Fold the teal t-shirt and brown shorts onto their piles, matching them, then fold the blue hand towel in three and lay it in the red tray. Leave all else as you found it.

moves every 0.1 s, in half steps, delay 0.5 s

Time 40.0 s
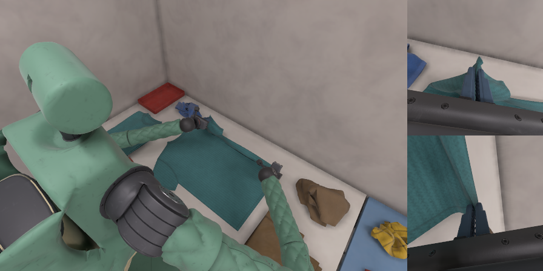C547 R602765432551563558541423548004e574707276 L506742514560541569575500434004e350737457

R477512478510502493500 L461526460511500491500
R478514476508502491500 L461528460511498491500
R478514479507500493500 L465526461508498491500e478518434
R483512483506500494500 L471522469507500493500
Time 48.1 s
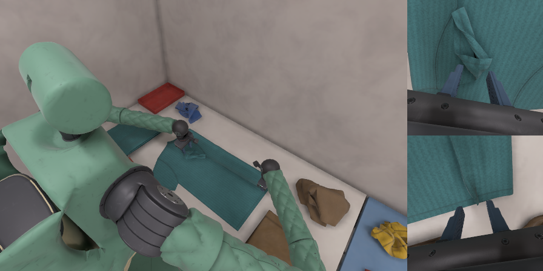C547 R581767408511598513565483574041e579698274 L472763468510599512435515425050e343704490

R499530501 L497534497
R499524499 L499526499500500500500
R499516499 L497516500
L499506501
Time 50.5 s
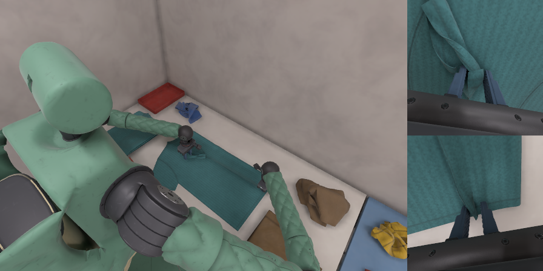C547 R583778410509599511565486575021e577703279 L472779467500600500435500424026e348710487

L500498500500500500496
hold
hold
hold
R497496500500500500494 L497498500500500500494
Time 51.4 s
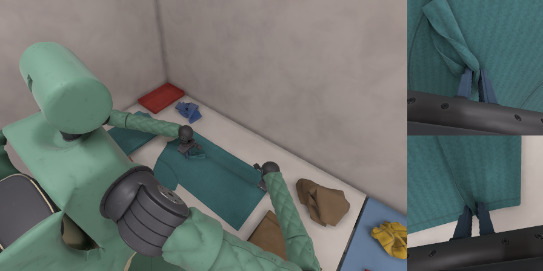C547 R583778410509599511565486575013e577703279 L472779467500600500435500424013e348710487

R499496499
hold
hold
hold
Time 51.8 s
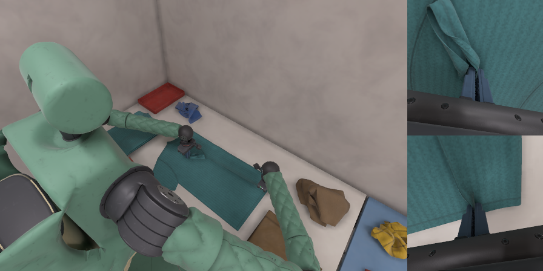C547 R583778410509599511565486575003e577703280 L472779467500600500435500424003e348709487

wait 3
R499490501 L500478503497500494500
R500484503 L502454507493500490500
R501476504497500500500 L504434513490500487500
R503472506496500501500 L509420517487500485500
R504470507497500503500 L513416521486500483500
R507470510497500503500 L517416525486500483500
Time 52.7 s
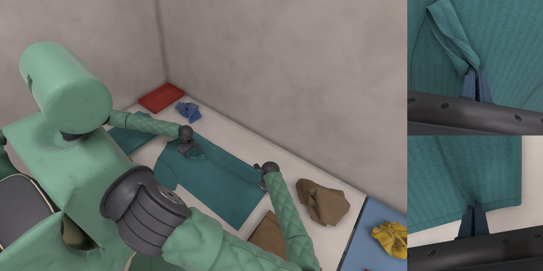C547 R583778410509599511565486575003e577703279 L472779467500600500435500424003e348710487

R509472511 L520420528486500483500
R510474513497500503500 L526420534486500483500
R512474511497500503500 L529422539486500483500
R513474513497500503500 L532426542487500485500
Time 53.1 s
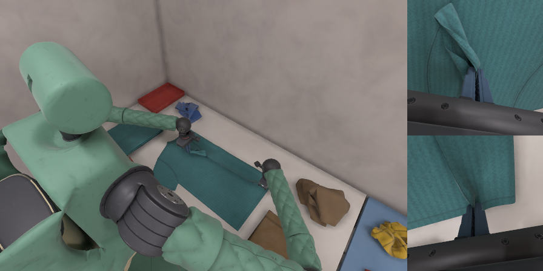C547 R583774411508599509565488575003e579702281 L474766469509599493435501424003e344705489

R513476515497500503500 L535432545488500486500
R514478517496500501500 L538438547488500486500
R516478521496500501500 L542444552488500486500
R519480524497500503500 L545448557488500486500
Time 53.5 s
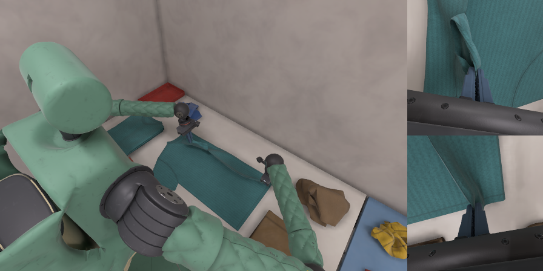C547 R586768414506600507565490575003e580700284 L479748476521596482435501424003e341699493

R523482528497500503500 L546454559490500487500
R526484531497500503500 L548460560493500490500
R527486532496500504500 L549466561494500492500
R529486533496500501500 L552472561494500492500
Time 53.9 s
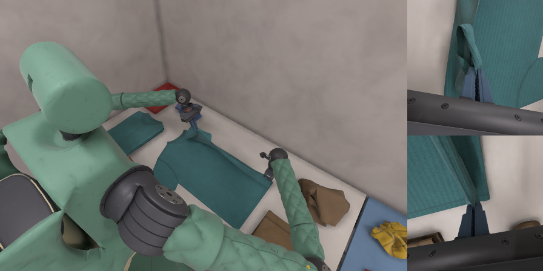C547 R589764417505600505565493575003e581699288 L487734486531591473434500424003e343695496

R529492533496500501500 L551484563496498493500
R529498533496500504500 L555494564497498494500
R526506531496500504500 L553506563497500497500
R525512529 L550518557501500499500e579498507
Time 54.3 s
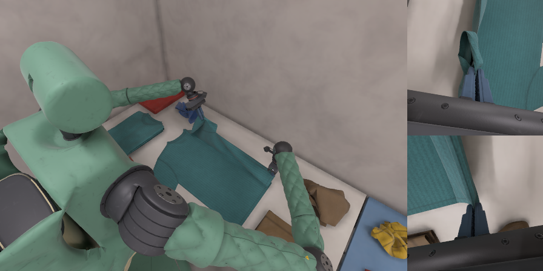C547 R594760424502600503565497576003e583699296 L497724499539586466434500425003e352695498

R514522517 L532538536507500496500e545506499
R504526504501500499500 L512550514510500493500
R496518493504500496500 L491542494508498491500
R491510489 L483528483507498493500
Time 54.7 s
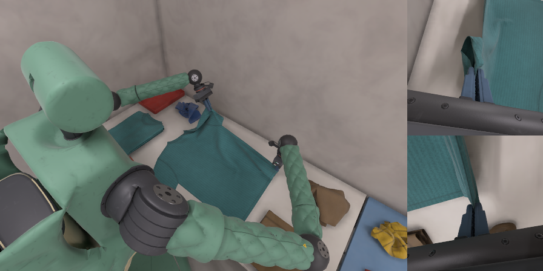C547 R601759432499600499565501576003e583698306 L509721514543582463434500424003e364695500

L486514486504500496500
R499500499
R500500500
hold
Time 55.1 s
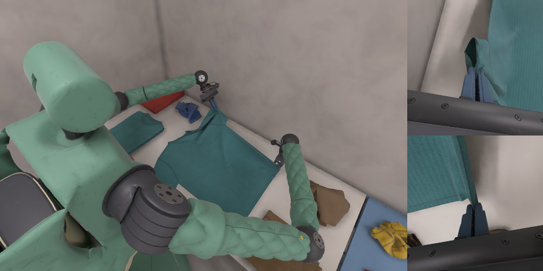C547 R605765436498600498565502576003e582700312 L517729522545582464434504425003e372696500

hold
hold
R499494496 L496494496
R499494496 L497494494
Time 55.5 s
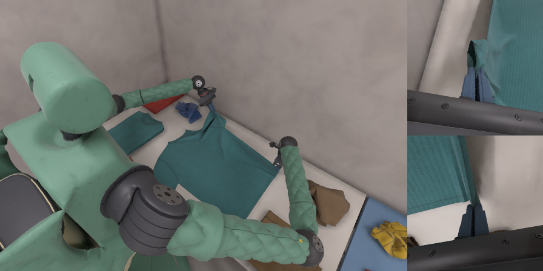C547 R604766435500600500565500576003e582700310 L515733520548581467434509425003e368699498

hold
hold
hold
hold
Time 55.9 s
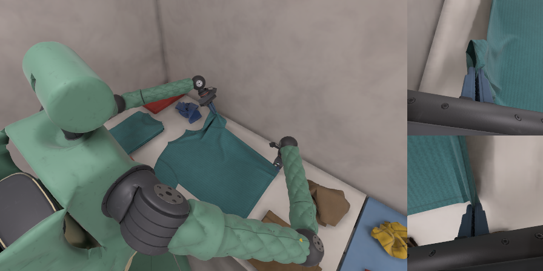C547 R604767435500600500565500576003e582700310 L515734520548581467434508425003e368699498

hold
hold
R501496499 L502506510501500501500
R503498500499500501500 L509516522500500503500
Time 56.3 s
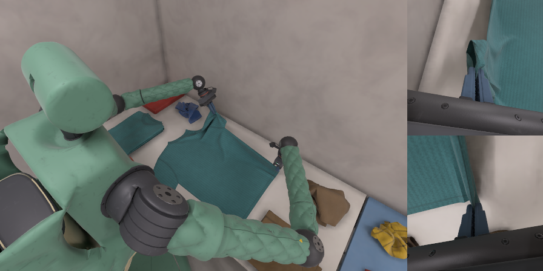C547 R604766435500600500565500576003e582700310 L515733520548581467434509425003e368699498

R506498503 L516528532497498506500
R507498504497500503500 L518538539497498509500
R509498506496500504500 L518540539500500508500
R509498506 L518542539500500508500
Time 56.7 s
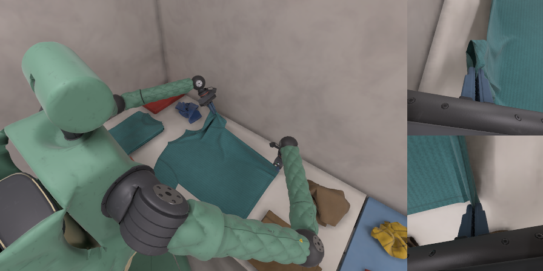C547 R604766435500600500565500576003e582700310 L515733520548581467434509425003e368699498

R507498504496500501500 L518544536499500507500
R509500503496500501500 L516544535500500508500
R509500506497500503500 L516546532500500508500
R509500506497500503500 L516548532502500507500
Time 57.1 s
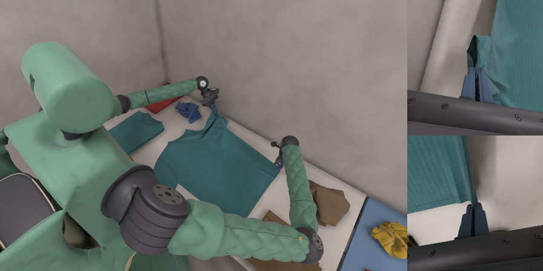C547 R606766436498600498565503576003e582700311 L519741528544583466434504425003e375699498

R510502507496500501500 L516550532502500507500
R509504506496500501500 L513548529502500507500
R506504506497500503500 L509538522502500507500
R503500503 L506524514
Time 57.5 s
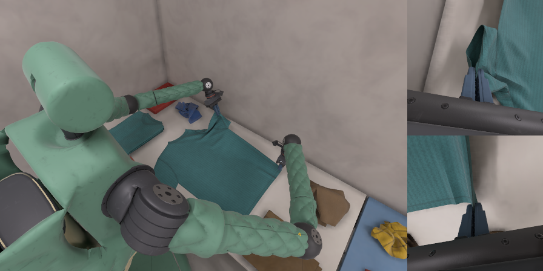C547 R608767437496600495565506576003e582700315 L523752536539585465434499425003e387699498

L501510504501500501500
L497500500501500501500
hold
R499498499499500501500 L497496500
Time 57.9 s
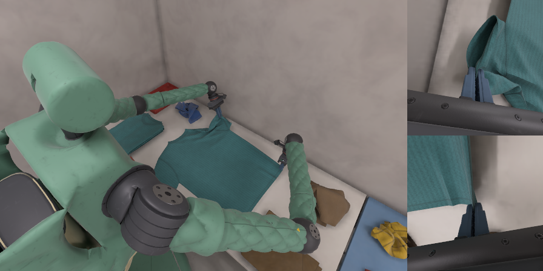C547 R610768439494600493565509575003e581699319 L527763543534587465434495425003e399699496

hold
hold
hold
hold
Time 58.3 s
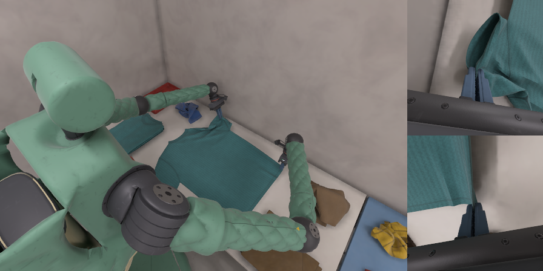C547 R611769439494600493565510575003e581699320 L528765544532588466434495425003e403699495

hold
R497496500 L497496500
hold
hold
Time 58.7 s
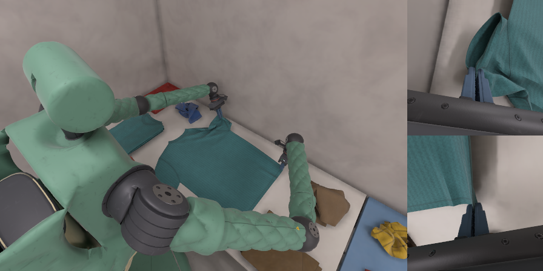C547 R611769439493599492565511575003e581700321 L528766544532588465434495425003e403698495

L497498500
hold
L500502500506498497500
L504510501514496491500
L507516504520496488500e501510493
L509518506521494487500e498510493
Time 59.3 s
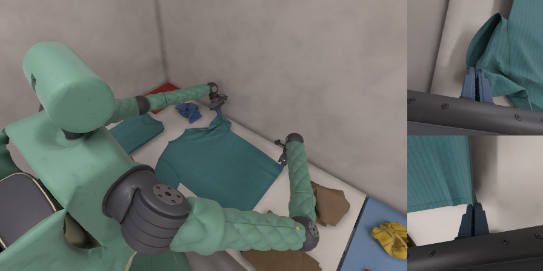C547 R611769439493599492565510575002e581700321 L528766545532588465434495425003e403698495

L507514504517494488510
L504506504510496493507
L503500506507498496510
L501498504506498494500
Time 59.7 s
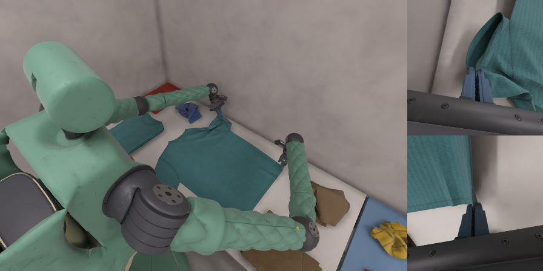C547 R611769439493599492565510575002e581700321 L529767545535589470435500424003e401700495

L500498503504498496518
L503496503504498496500
L500490503506500497500
L492480503507500501500
